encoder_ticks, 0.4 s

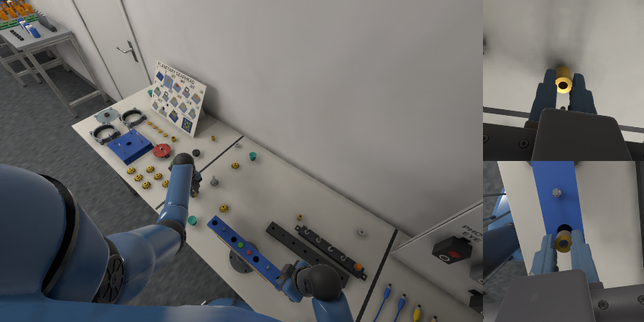R joints -30 -26 131 11 -91 -37, 270 -57 143, 11 28 -95, 93 -37 -1, 20. L joints 22 20 64 0 -84 -135, 514 395 30, 0 0 -100, -93 38 0, 18. Torso joints 838. Base. Camera 102 24 908, 59 20 -78, 32 -95 0
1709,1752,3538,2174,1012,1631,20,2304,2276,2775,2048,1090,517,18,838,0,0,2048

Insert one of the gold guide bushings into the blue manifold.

1694,1762,3528,2165,1014,1644,9,2304,2275,2776,2048,1089,517,9,838,0,0,2048
